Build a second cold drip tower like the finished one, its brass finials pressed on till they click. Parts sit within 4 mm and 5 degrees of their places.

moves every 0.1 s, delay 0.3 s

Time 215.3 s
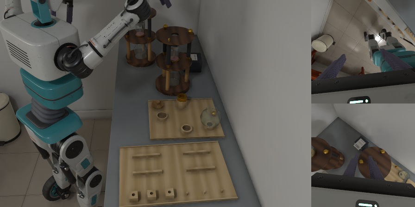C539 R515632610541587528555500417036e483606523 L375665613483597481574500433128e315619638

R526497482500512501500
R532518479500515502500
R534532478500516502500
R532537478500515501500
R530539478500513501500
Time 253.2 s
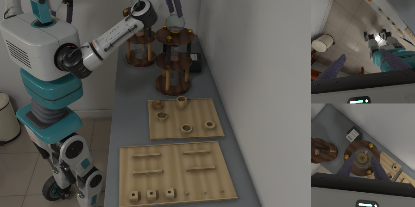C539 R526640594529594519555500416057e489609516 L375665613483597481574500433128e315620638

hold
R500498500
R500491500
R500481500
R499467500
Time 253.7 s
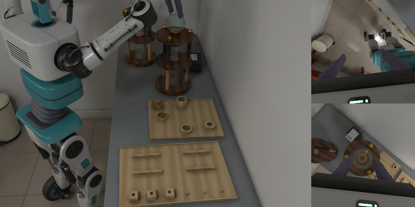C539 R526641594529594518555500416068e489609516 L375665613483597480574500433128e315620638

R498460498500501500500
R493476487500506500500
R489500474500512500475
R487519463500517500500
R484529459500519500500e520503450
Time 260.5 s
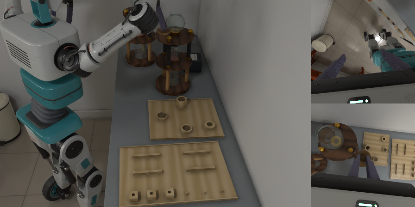C539 R511641562533594501505499400020e490601488 L375665613483597481574500433128e315620638

R518474540501481499500
R516478536500482499500
R514484531500483499500
R513497527501486499500
R512511523501491499500
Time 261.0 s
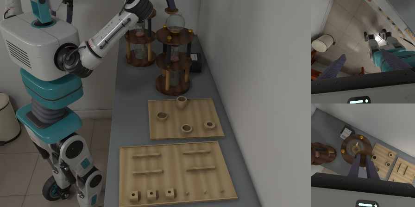C539 R520626583530594513539500408020e484598507 L375665613483597481574500433128e315619638

R508517514
R503517506
R500511501
hold
hold
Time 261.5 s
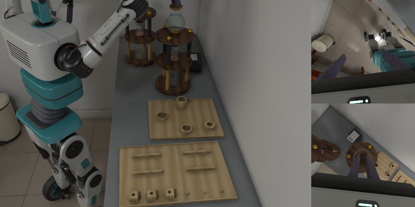C539 R526629594528594518555500417020e480601522 L375665613483597481574500433128e315619638

hold
R500503499
R501506498
R501507498
R501507499
R500507501
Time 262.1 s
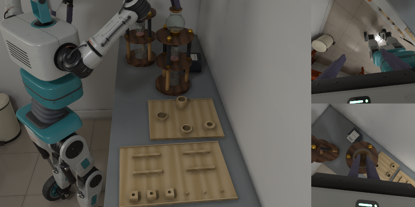C539 R525631594529594519555500416020e482602520 L375665613483597480574500433128e315620638

R500507500
hold
R500504500500500500500
hold
R500503500
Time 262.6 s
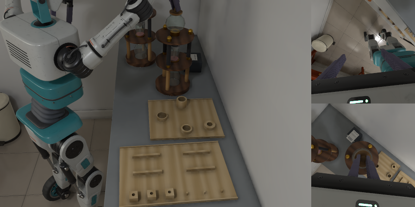C539 R526634594529594519555500416020e485603517 L374665613483597480574500433128e315619638

hold
R500505500
R500508500
R500510500
R501512500
R501512500
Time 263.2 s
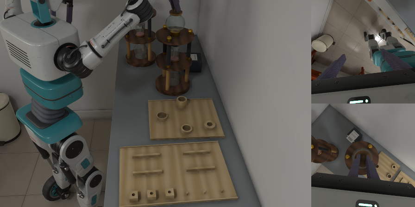C539 R526635594530594520555500416020e485604516 L374665613483597481574500433128e315620638

hold
hold
hold
R501505500
R501502500498499501513
R501501500
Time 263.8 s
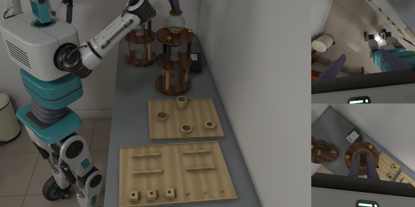C539 R525635594530593520555501416020e486604515 L374665613483597481574500433128e315620638

hold
R500500500
R499499500
R499493500
R499485500
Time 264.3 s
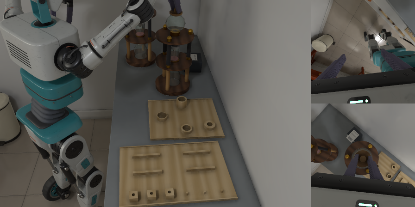C539 R526636594529594519555500417033e485604516 L375665613483597480574500433128e315620638

R495477498
R489474495
R475482488e497486483
R463493481e505488467
R457499478e507491465
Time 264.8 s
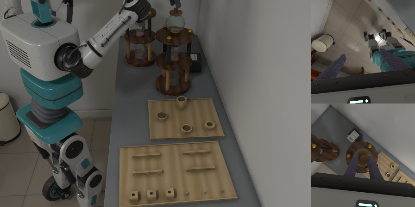C539 R524628593529594519556500417033e482602518 L375665613483597480574500433128e315619638

R456499478e504493470
R455499479
R456500479
R459500479
R463499481
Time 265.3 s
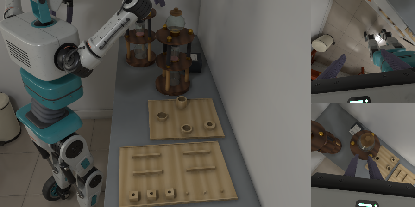C539 R503624583530593519556500417033e483596504 L375665613483597480574500433128e315619638

R472499487
R482500492
R491501496
hold
hold
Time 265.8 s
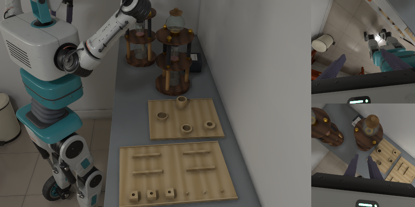C539 R485624574530593519556500417033e483593496 L375665613483597480574500433128e315619638

R500500500
hold
hold
hold
hold
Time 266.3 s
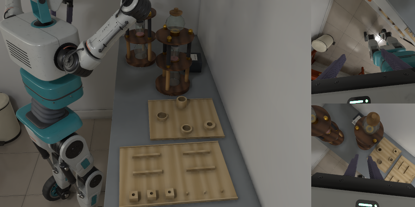C539 R483624573529594519555500417033e483593495 L375665613483597480574500433128e315619638

hold
hold
hold
hold
hold
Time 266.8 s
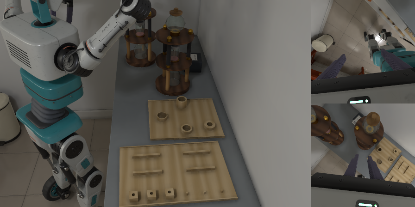C539 R483624573529594519556500417033e483593495 L375665613483597480574500433128e315619638

done
